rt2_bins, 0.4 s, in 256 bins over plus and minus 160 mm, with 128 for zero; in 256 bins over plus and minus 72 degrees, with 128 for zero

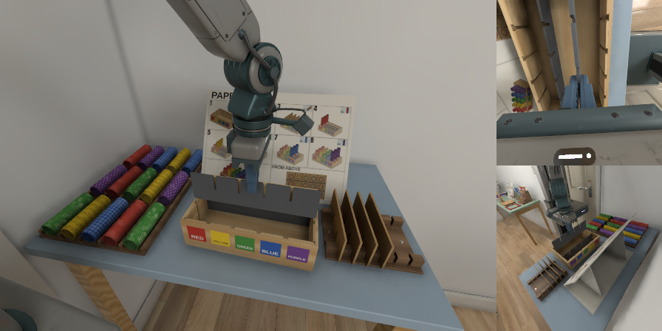R 446 -216 146, 1 0 -100, -100 -6 -1, 3. Camera 95 -320 427, 80 26 -54, 30 -95 -1

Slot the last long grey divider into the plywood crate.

0 128 128 120 128 128 128 255
